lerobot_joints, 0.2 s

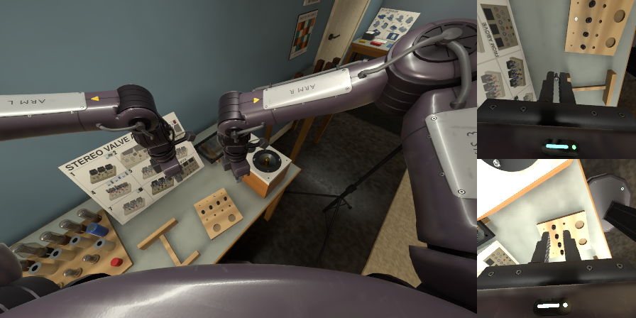R joints 112 8 -115 100 -65 19 68, 432 7 1018, -1 -1 -100, -93 -37 1, 21. L joints 117 50 -120 118 -74 11 99, 422 212 1031, 0 0 -100, -84 -55 0, 8. Torso joints 803. Base. Head 0 52. Camera 132 2 1506, 61 0 -79, 0 -100 0
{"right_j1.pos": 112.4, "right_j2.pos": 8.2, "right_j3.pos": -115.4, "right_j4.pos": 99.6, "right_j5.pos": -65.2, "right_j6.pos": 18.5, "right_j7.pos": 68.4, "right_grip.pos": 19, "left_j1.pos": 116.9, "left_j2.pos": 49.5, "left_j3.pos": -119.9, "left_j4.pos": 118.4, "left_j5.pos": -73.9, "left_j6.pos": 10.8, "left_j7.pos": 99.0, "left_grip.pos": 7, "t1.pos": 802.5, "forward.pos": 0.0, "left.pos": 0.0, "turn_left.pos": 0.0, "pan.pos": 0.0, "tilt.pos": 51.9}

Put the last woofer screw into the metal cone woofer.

{"right_j1.pos": 109.7, "right_j2.pos": -0.1, "right_j3.pos": -115.8, "right_j4.pos": 92.4, "right_j5.pos": -63.3, "right_j6.pos": 18.6, "right_j7.pos": 65.2, "right_grip.pos": 19, "left_j1.pos": 123.2, "left_j2.pos": 55.2, "left_j3.pos": -123.0, "left_j4.pos": 117.3, "left_j5.pos": -77.4, "left_j6.pos": 13.9, "left_j7.pos": 91.4, "left_grip.pos": 0, "t1.pos": 803.1, "forward.pos": -0.1, "left.pos": 0.0, "turn_left.pos": 0.0, "pan.pos": -0.2, "tilt.pos": 51.8}
